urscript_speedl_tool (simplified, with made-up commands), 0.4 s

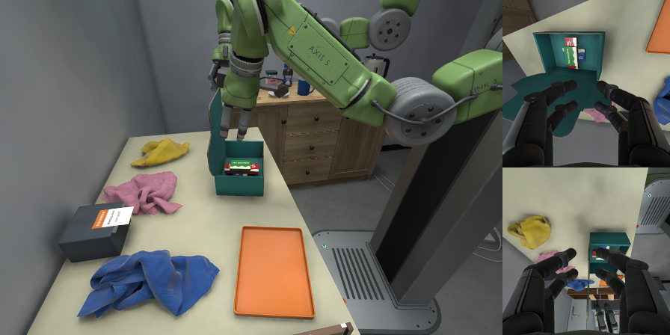R -89 244 793, -8 90 -42, 100 7 -4, 28, tips 18 -22 147, 18 22 147, -18 22 147, -18 -21 147. L -41 235 500, -20 93 30, -8 29 -95, 28, tips 18 22 147, 18 -22 146, -18 -22 147, -18 22 147. Base. Camera 1179, 0 57 82, 100 0 0

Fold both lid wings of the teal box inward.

right: speedl(in_tool([0.000, -0.001, 0.001, 0.00, 0.00, 0.00]), a=5)
right: rq_move(198)
right: set_thumb([0.000, 0.000, 0.000])
right: set_index([0.000, 0.000, 0.000])
right: set_middle([0.000, 0.000, 0.000])
right: set_ring([0.000, 0.000, 0.000])
left: speedl(in_tool([-0.050, 0.051, 0.004, 0.21, 0.14, 1.50]), a=5)
left: rq_move(198)
left: set_thumb([0.000, 0.000, 0.000])
left: set_index([0.000, 0.000, 0.000])
left: set_middle([0.000, 0.000, 0.000])
left: set_ring([0.000, 0.000, 0.000])
set_base([0.000, 0.000, 0.000])
